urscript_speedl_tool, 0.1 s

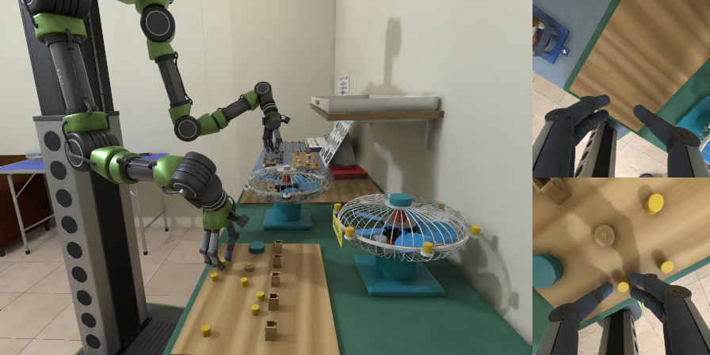R -117 381 694, 0 100 0, -52 0 -85, 21, tips 0 -20 145, 12 19 147, -12 19 147. L 21 223 1306, 0 100 0, 45 0 -89, 32, tips 0 25 145, 12 -24 146, -12 -24 146. Base. Camera 407, -1 25 97, 100 3 0

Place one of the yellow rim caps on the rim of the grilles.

speedl(in_tool([0.000, 0.000, 0.000, 0.00, 0.00, 0.00]), a=5) # right
rq_move(227) # right
set_thumb([0.000, 0.021, 0.000]) # right
set_index([0.000, -0.026, 0.000]) # right
set_middle([0.000, -0.026, 0.000]) # right
speedl(in_tool([0.000, 0.000, 0.000, 0.00, 0.00, 0.00]), a=5) # left
rq_move(189) # left
set_thumb([0.000, 0.000, 0.000]) # left
set_index([0.000, 0.000, 0.000]) # left
set_middle([0.000, 0.000, 0.000]) # left
set_base([0.000, 0.000, 0.00])
